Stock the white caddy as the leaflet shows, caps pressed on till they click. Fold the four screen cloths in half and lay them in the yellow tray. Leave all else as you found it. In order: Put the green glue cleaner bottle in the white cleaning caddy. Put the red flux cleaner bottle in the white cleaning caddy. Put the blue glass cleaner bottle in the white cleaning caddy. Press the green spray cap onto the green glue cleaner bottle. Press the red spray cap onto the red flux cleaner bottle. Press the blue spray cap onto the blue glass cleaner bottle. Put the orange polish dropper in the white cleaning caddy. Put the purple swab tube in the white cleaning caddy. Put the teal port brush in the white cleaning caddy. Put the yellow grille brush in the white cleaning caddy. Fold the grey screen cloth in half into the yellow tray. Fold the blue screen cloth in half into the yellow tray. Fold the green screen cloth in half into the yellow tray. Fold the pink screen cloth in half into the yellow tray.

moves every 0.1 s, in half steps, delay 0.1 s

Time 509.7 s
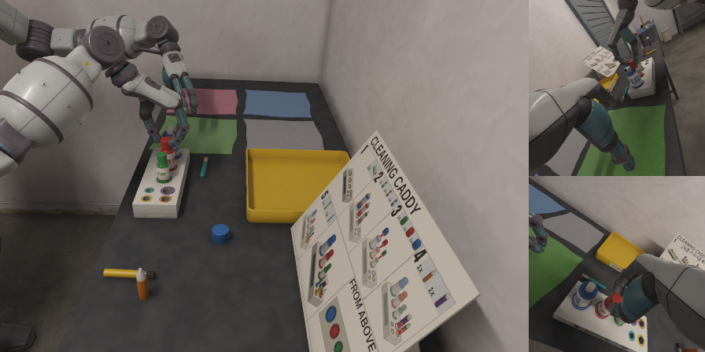C533 R443625476500600500600500503019t522538653i530579654m505577654e360610384 L440632544514596478450526582119t521514652i530370654m506370654e313602594

hold
hold
hold
hold
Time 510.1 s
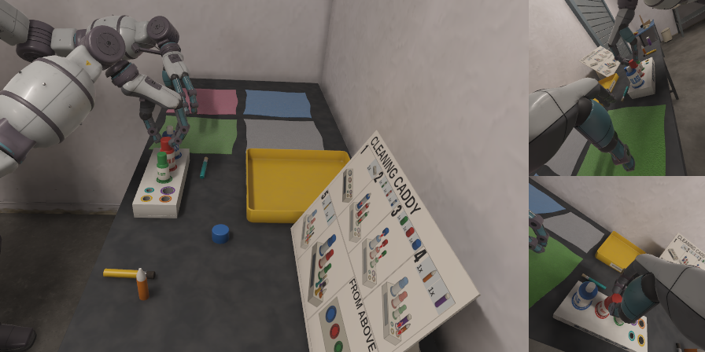C533 R443625476500600500600500503020t523538653i530579654m505577654e360610384 L440632544514596478450526582119t521514652i530370654m506370654e313602594

hold
hold
R500506500
R500510500
R500514500
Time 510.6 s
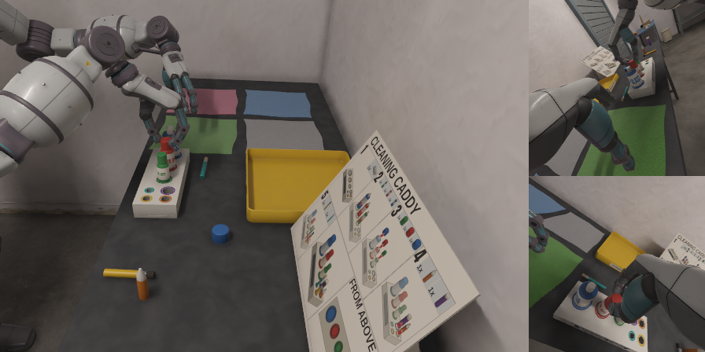C533 R443625476500600500600500503020t523538653i530579654m505577654e360610384 L440632544514596478450526582119t521514652i530370654m506370654e313602594

R500516500
hold
hold
Rt501521494
hold
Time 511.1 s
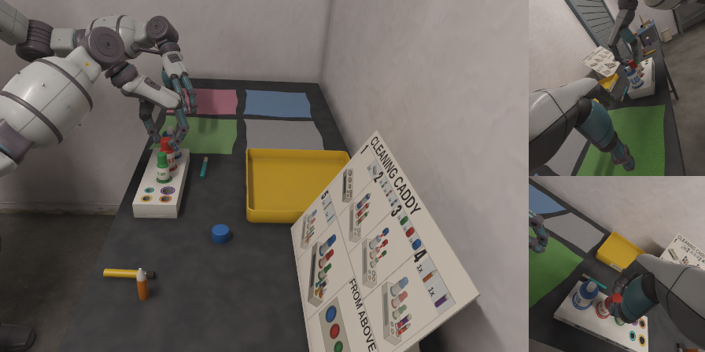C533 R443625477500600500600500503019t523538653i530579654m505577654e359611384 L440632544514596478450526582119t521514652i530370654m506370654e313602594

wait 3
R502504499
R501506497
hold
R499504498
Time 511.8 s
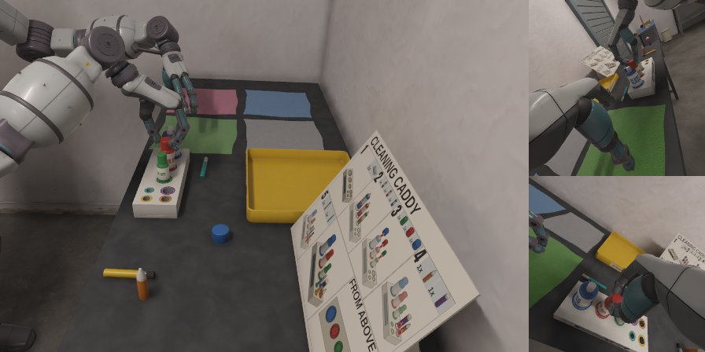C533 R443625476500600500600500503020t523538653i530579653m505577654e360611384 L440632544514596478450526582119t521514652i530370654m506370654e313602594

R500504500
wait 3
R500500500
Rt500521493i499488497
hold
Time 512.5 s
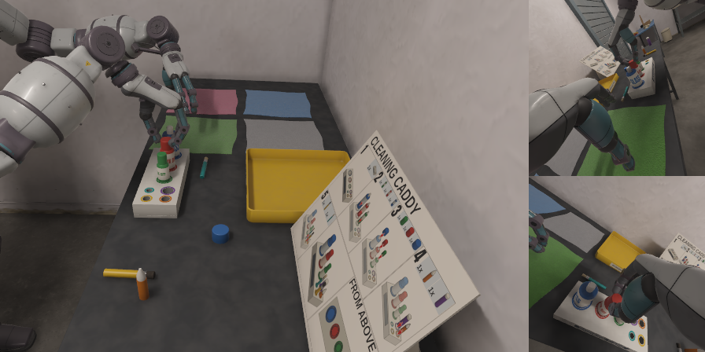C533 R443625477500600500600500503020t523538653i530579654m505577654e360611384 L440632544514596478450526582119t521514652i530370654m506370654e313602594

hold
Rt500513497i500492498m501495498
Rt500502500i500499500m500499500
Rt500499500i500501500m500501500
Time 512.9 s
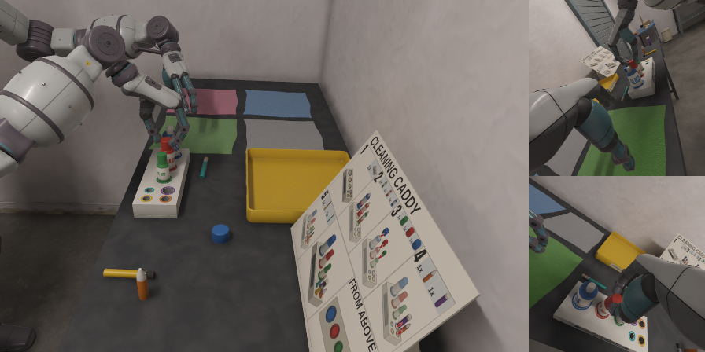C533 R443625477500600500600500503020t522538653i530579654m505577654e360610384 L440632544514596478450526582119t521514652i530370654m506370654e313602594

hold
Rt500500499i500501500
Rt500500499i500501500m500501500
Rt500497500i500504500m500504500
Rt500492500i500510500m500511500
Rt500489500i500512500m501513500
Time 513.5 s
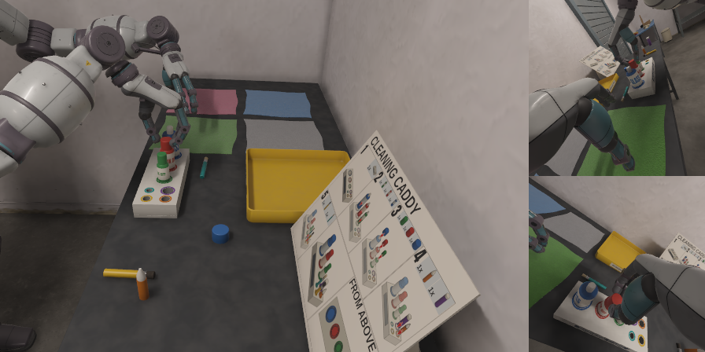C533 R443625477500600500600500503028t522534653i530583654m505581654e360611384 L440632544514596478450526582119t521514652i530370654m506370654e313602594

Rt500488500i500512500m501512500
Rt500490500i500510500m500509500
Ri500505500
Rm500503500
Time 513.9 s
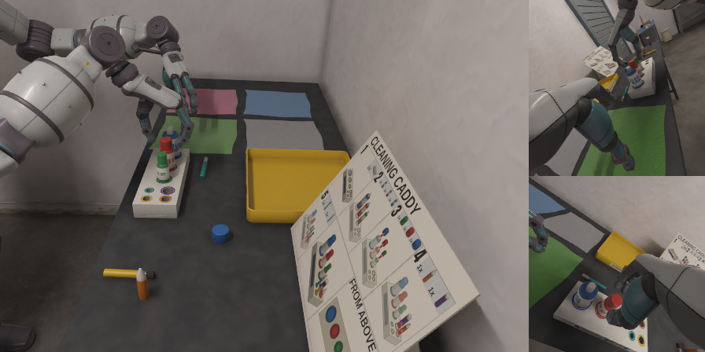C533 R443625477500600500600500503054t522521653i530597654m506595654e360610384 L440632544514596478450526582119t521514652i530370654m506370654e313602594

Ri500499500
hold
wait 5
R500484500
R499464498
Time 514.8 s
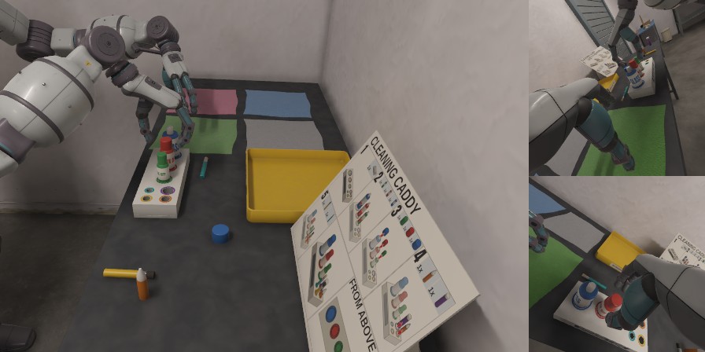C533 R443625476500600499600500503059t522518653i530598654m506598654e360610385 L440632544514596478450526582119t521514652i530370654m506370654e313602594

R502444495
R507438489
R519452474
R528476459
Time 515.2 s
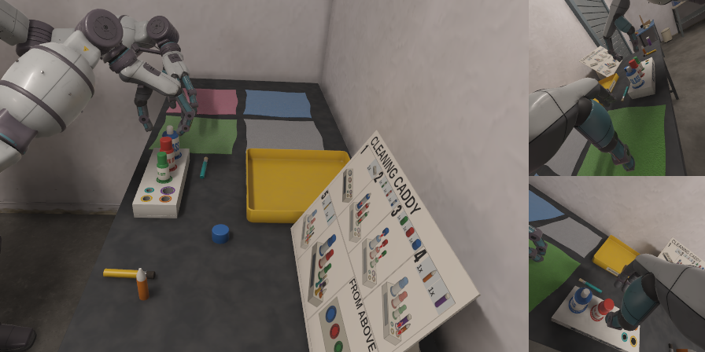C533 R444615475500600500600500503059t522518653i530598654m506598654e363608385 L440632544514596478450526582119t521514652i530370654m506370654e313602594

R542498443e503486461
R547510435e499486454
R551514432e497488454
R549514432
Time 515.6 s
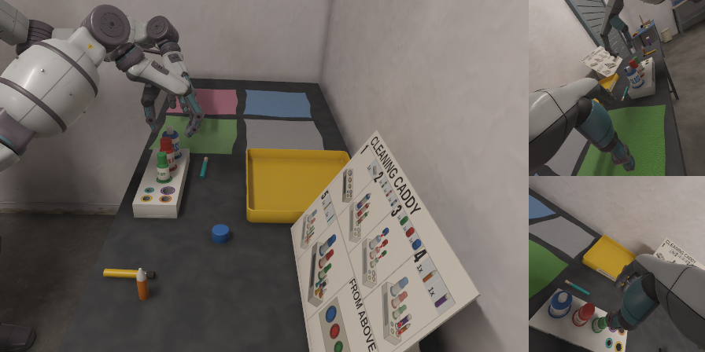C533 R453613463500600499600500503059t522518653i530598654m506598654e364604376 L440632544514596478450526582119t521514652i530370654m506370654e313602594

R549514432502500499500
R549512432
R549514432
R551516432
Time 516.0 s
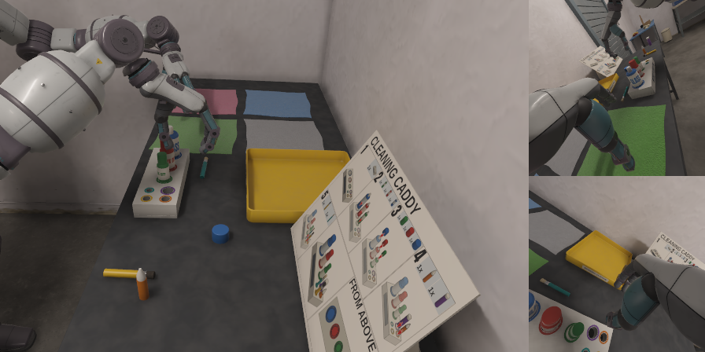C533 R462616450500600500600500503059t522518653i530598654m506598654e364602370 L440632544514596478450526582119t521514652i530370654m506370654e313602594

R551516432
R549516432
R544522436e498486471
R540532439
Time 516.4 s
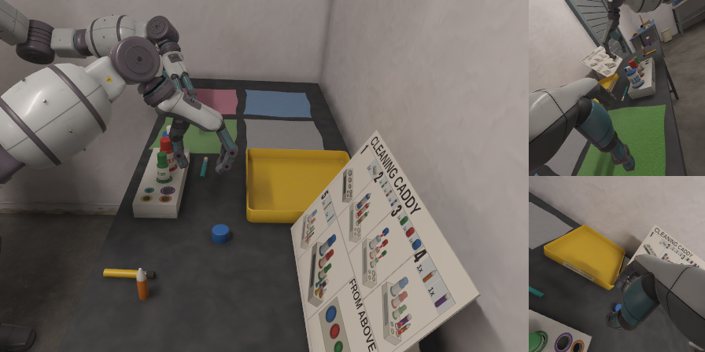C533 R473619436499600500600501503059t522518653i530598654m506598654e363600364 L440632544514596478450526582119t521514652i530370654m506370654e313602594

R535544443
R530554447
R522554459
R516550471
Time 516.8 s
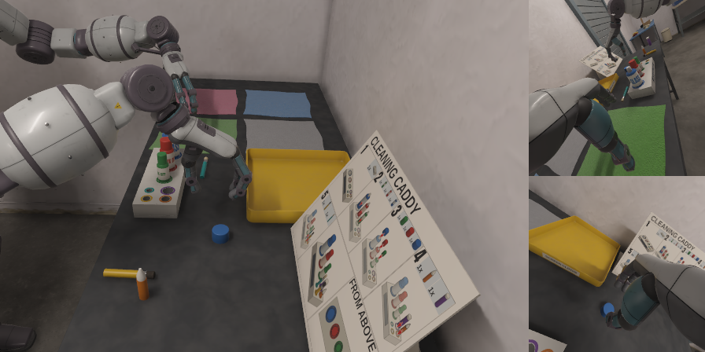C533 R481629422499600500600501503059t522518653i530598654m506598654e361599359 L440632544514596478450526582119t521514652i530370654m506370654e313602594

R508542487
R503532497
R501516502
hold
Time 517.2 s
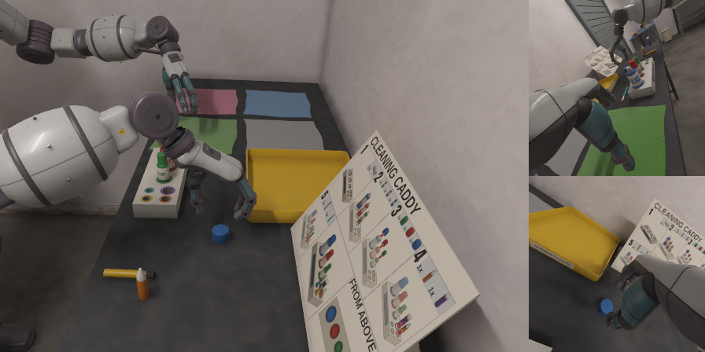C533 R483637420500600501600500503059t522518653i530598654m506598654e360600360 L440632544514596478450526582119t521514652i530370654m506370654e313602594

hold
R498510501
R498522501
R498536501
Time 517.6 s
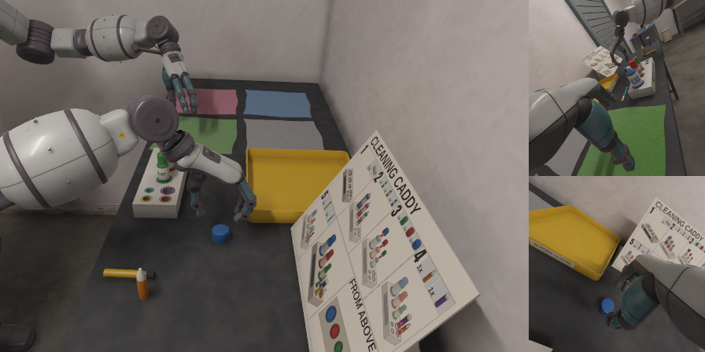C533 R483639420500600500600500503059t522518653i530598654m506598654e359601360 L440632544514596478450526582119t521514652i530370654m506370654e313602594

R499540503
R499538503
R501532502
R500524500
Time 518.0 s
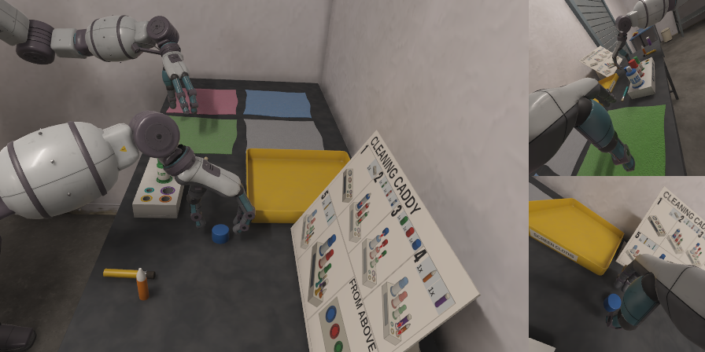C533 R482647420500600500600500503059t522518653i530598654m506598654e357604362 L440632544514596478450526582119t521514652i530370654m506370654e313602594

R500518500
hold
R500504500
hold
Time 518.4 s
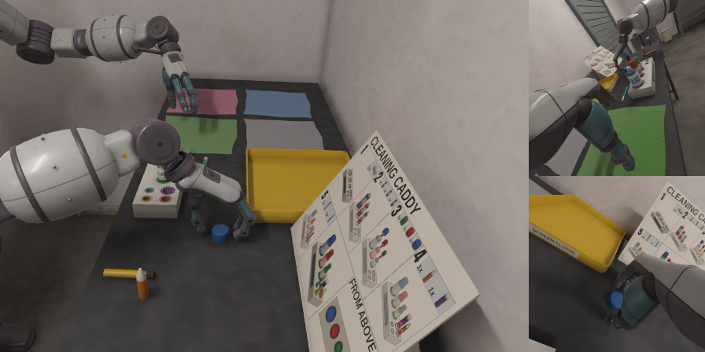C533 R482650420500600500600500503059t522518653i530598654m506598654e357604362 L440632544514596478450526582119t521514652i530370654m506370654e313602594

R500500500498500501500
R500500500
hold
hold
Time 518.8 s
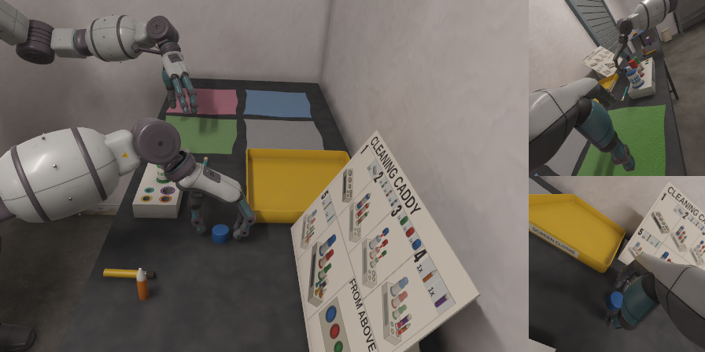C533 R482650420500600500600500503059t522518653i530598654m506598654e357604362 L440632544514596478450526582119t521514652i530370654m506370654e313602594

hold
Rt500504500i500497500m500497500
Rt500505500i500495500m500495500
Rm500495500
Rt500504500i500495500m500495500
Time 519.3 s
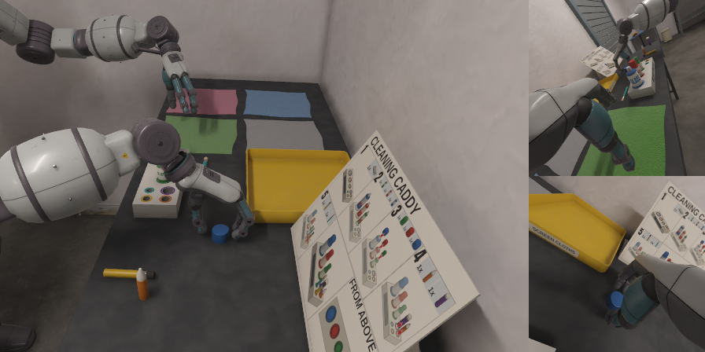C533 R482650420500600500600500503051t522522653i530594654m506594654e357604362 L440632544514596478450526582119t521514652i530370654m506370654e313602594

Rt500503500i500495500m500495500
Rt500503500i500495500m500495500
Rt500503500i500496500m500495500
Rt499503500i500496500m500495500
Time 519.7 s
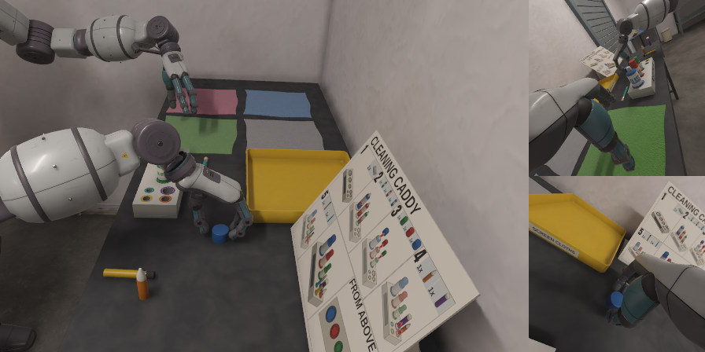C533 R482650420500600500600500503042t522525653i530588654m506588654e357604362 L440632544514596478450526582119t521514652i530370654m506370654e313602594

Rt499503500i500496500m500495500
Rt500504500i500496500m500495500
Rt500504500i500496500m500495500
Rt500504500i500496500m500495500
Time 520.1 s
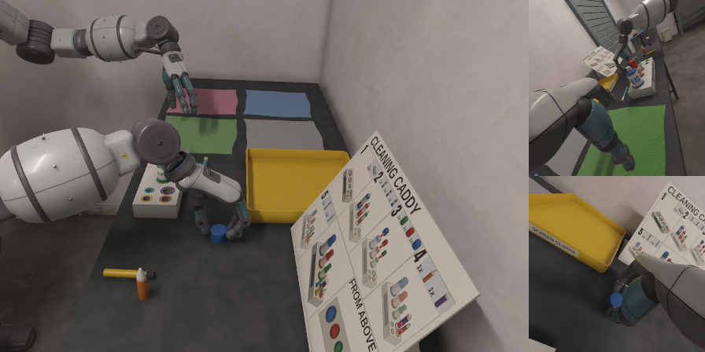C533 R482650420500600500600500503033t521529653i530584654m506582655e357604362 L440632544514596478450526582119t521514652i530370654m506370654e313602594

Rt500501500i499500500m500499500
Rt501509498i499495498m500498498
Rt501518496i500490497m500495498
Rt502523494i500486496m500492497
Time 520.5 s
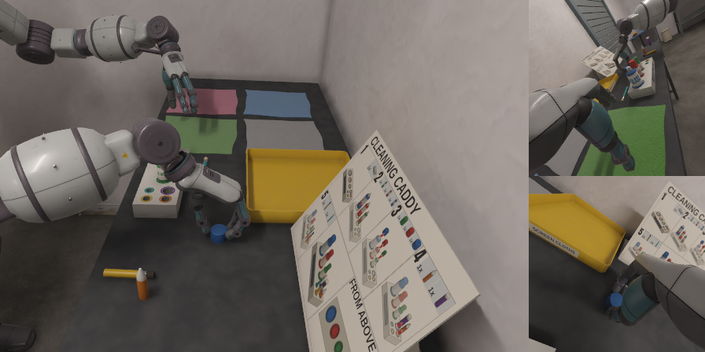C533 R482650420500600500600500503030t522531653i530582654m506581654e357604362 L440632544514596478450526582119t521514652i530370654m506370654e313602594

hold
Rt501516496i499489497m501493498
Rt501515497m501494498
hold
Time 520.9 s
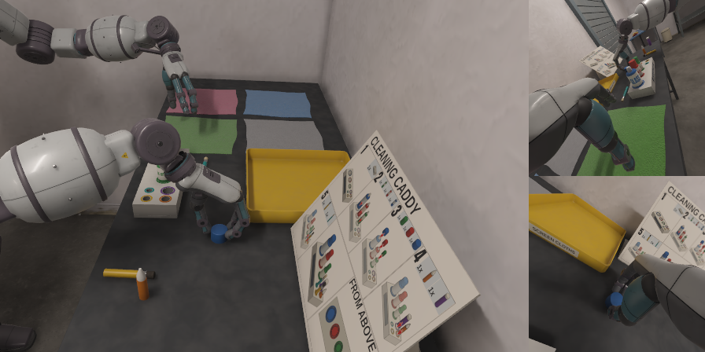C533 R482650420500600500600500503029t522531653i530582654m506581654e357604362 L440632544514596478450526582119t521514652i530370654m506370654e313602594

Ri500490498
hold
hold
hold
